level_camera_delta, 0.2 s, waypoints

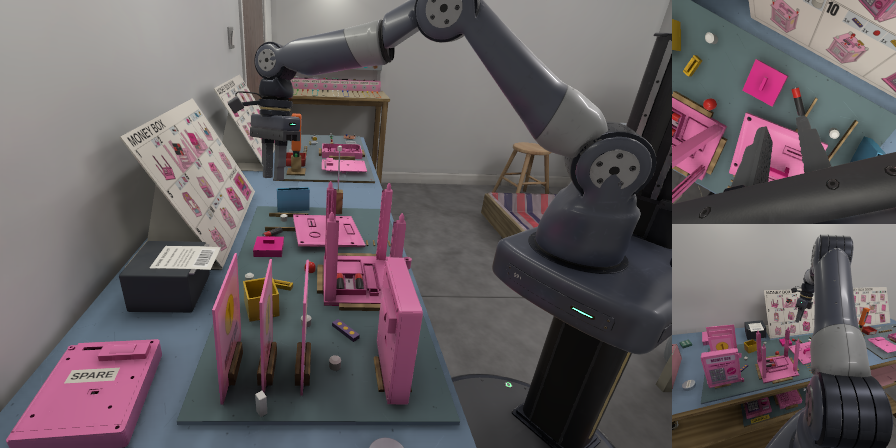R -125 284 827, -3 98 -19, -72 11 68, 28. Base. Camera 443, 2 44 90, 100 -4 0

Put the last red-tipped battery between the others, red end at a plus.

R494542505500503501500 B500500500
